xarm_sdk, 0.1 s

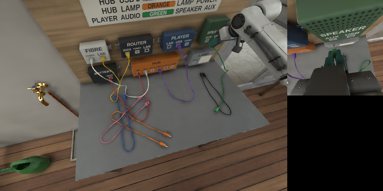R 976 -324 232, 54 1 -84, 1 -100 -1, 11. Base. Head -14 57. Camera 510 178 602, 53 -13 -84, -24 -97 0
arm.set_servo_cartesian([975.7, -324.4, 232.1, -179.5, -32.7, 0.2])
arm.set_gripper_position(96)
base.move(0.0, 0.0, 0.0)
head.move(-14.0, 57.0)

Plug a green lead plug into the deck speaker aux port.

arm.set_servo_cartesian([980.9, -324.7, 232.4, -179.7, -32.7, 0.5])
arm.set_gripper_position(0)
